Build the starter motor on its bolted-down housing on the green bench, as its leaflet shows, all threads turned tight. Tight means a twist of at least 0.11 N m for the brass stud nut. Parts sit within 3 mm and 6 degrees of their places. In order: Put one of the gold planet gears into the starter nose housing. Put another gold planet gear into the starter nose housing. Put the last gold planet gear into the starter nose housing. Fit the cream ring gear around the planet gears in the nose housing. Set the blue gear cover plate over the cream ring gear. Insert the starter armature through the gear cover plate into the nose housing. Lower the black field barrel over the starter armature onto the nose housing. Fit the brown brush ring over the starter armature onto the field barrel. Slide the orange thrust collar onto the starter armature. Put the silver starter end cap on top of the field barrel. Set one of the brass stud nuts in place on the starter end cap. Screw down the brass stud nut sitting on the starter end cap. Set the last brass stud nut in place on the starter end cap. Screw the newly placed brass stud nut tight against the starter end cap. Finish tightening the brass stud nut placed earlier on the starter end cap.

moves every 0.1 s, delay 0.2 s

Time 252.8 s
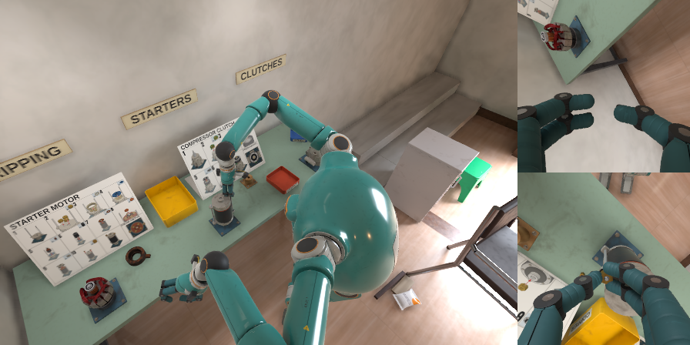C547 R472723426501600499489499401001t500490645i512507646m488509646e515649485 L438710312440579490580561500020t500519630i512482631m488482631e518648259

Rt500504498i500497499m500497499
Rt500499500i500501500m500501500
Rt500498500i500502500m500502500
Rt500498500i500503500m500504500
Rt500497500i500504500m500504500
Rt500496500i500507500m500505500
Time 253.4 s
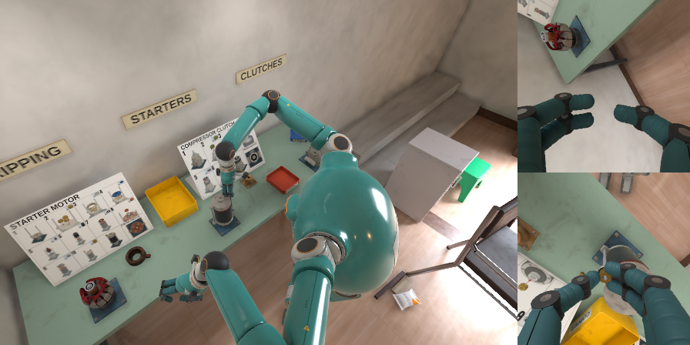C547 R472723426501600499489499401007t500487646i512510647m488511646e515649485 L438710312440579490579561500020t500519630i512482631m488482631e518648259

Ri500507499m500503500
Ri500504500
Ri500501500
hold
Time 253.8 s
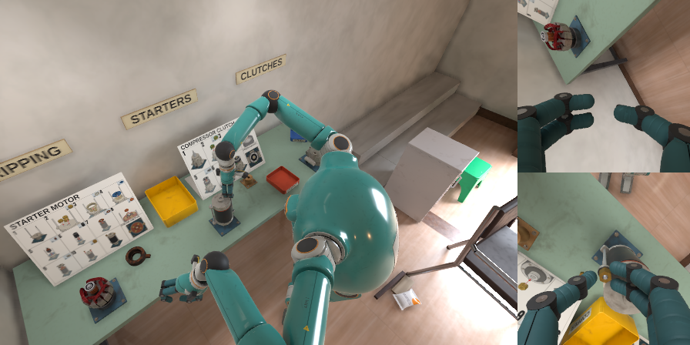C547 R472723426501600499489499401016t500483646i512516646m488516646e515649485 L438710312440579490580561500020t500519630i512482631m488482631e518648259

hold
R500499500500499500500
R500497500500492500500
R500496501500483500500
R499498501500467500500
R498499499500453500500
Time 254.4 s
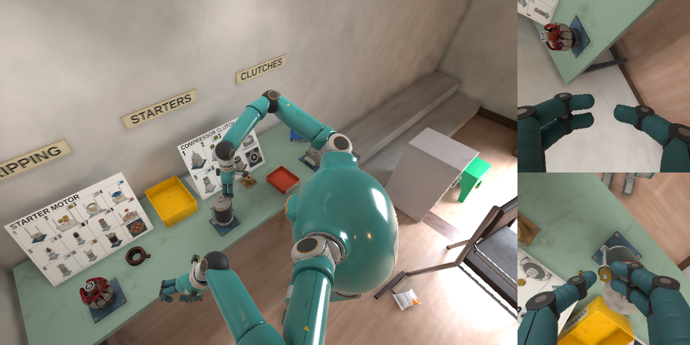C547 R472722426501600499502499400016t500483646i512516646m488516646e515649485 L438710312440579490580561500020t500519630i512482631m488482631e518648259

R499500499500447500500
R499500499500446500500
R499500499500446500500
R499500499500445500500e498506500
